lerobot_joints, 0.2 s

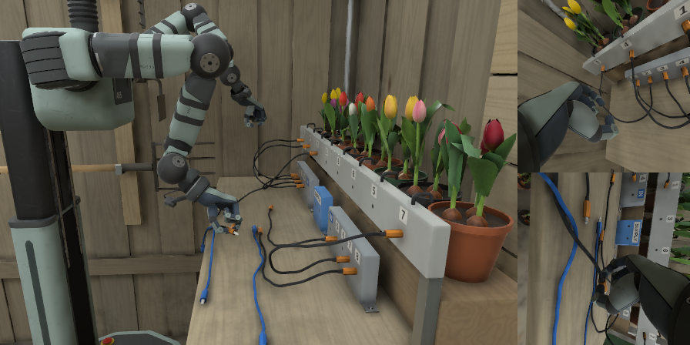R joints 97 -5 21 125 68 65 10, 406 -196 847, 30 -49 -82, 85 53 0, 1, tips 14 29 90, 18 48 92, 6 38 52, -8 36 46. L joints 133 30 41 121 70 13 30, 484 262 1031, 0 0 -100, -77 -64 0, 12, tips 14 -22 90, 14 -57 91, 6 -37 63, -8 -34 55. Torso joints 799. Base. Camera 429 -961 1198, 5 96 -26, 100 -6 -1
{"right_j1.pos": 97.5, "right_j2.pos": -4.9, "right_j3.pos": 21.3, "right_j4.pos": 125.3, "right_j5.pos": 68.5, "right_j6.pos": 65.2, "right_j7.pos": 9.6, "right_grip.pos": 2, "right_thumb_x.pos": 13.9, "right_thumb_y.pos": 28.9, "right_thumb_z.pos": 89.6, "right_index_x.pos": 18.0, "right_index_y.pos": 47.7, "right_index_z.pos": 91.6, "right_middle_x.pos": 5.8, "right_middle_y.pos": 37.8, "right_middle_z.pos": 52.4, "right_ring_x.pos": -8.3, "right_ring_y.pos": 36.0, "right_ring_z.pos": 46.3, "left_j1.pos": 132.5, "left_j2.pos": 29.7, "left_j3.pos": 40.8, "left_j4.pos": 120.6, "left_j5.pos": 69.9, "left_j6.pos": 12.8, "left_j7.pos": 30.5, "left_grip.pos": 15, "left_thumb_x.pos": 13.9, "left_thumb_y.pos": -22.3, "left_thumb_z.pos": 90.3, "left_index_x.pos": 14.2, "left_index_y.pos": -57.2, "left_index_z.pos": 91.3, "left_middle_x.pos": 5.6, "left_middle_y.pos": -36.7, "left_middle_z.pos": 62.7, "left_ring_x.pos": -8.3, "left_ring_y.pos": -33.5, "left_ring_z.pos": 55.1, "t1.pos": 798.5, "forward.pos": 0.0, "left.pos": 0.0, "turn_left.pos": 0.0}

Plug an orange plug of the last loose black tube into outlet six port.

{"right_j1.pos": 104.7, "right_j2.pos": -7.0, "right_j3.pos": 11.1, "right_j4.pos": 127.4, "right_j5.pos": 39.4, "right_j6.pos": 67.7, "right_j7.pos": -10.9, "right_grip.pos": 0, "right_thumb_x.pos": 16.9, "right_thumb_y.pos": 43.3, "right_thumb_z.pos": 81.6, "right_index_x.pos": 18.9, "right_index_y.pos": 32.7, "right_index_z.pos": 80.6, "right_middle_x.pos": 5.8, "right_middle_y.pos": 38.0, "right_middle_z.pos": 53.1, "right_ring_x.pos": -8.3, "right_ring_y.pos": 36.0, "right_ring_z.pos": 46.2, "left_j1.pos": 132.5, "left_j2.pos": 29.8, "left_j3.pos": 40.7, "left_j4.pos": 120.6, "left_j5.pos": 69.9, "left_j6.pos": 12.9, "left_j7.pos": 30.5, "left_grip.pos": 15, "left_thumb_x.pos": 13.8, "left_thumb_y.pos": -22.4, "left_thumb_z.pos": 90.3, "left_index_x.pos": 14.5, "left_index_y.pos": -57.7, "left_index_z.pos": 91.3, "left_middle_x.pos": 5.6, "left_middle_y.pos": -36.7, "left_middle_z.pos": 62.8, "left_ring_x.pos": -8.3, "left_ring_y.pos": -33.8, "left_ring_z.pos": 55.0, "t1.pos": 798.8, "forward.pos": 0.0, "left.pos": -0.1, "turn_left.pos": 0.0}
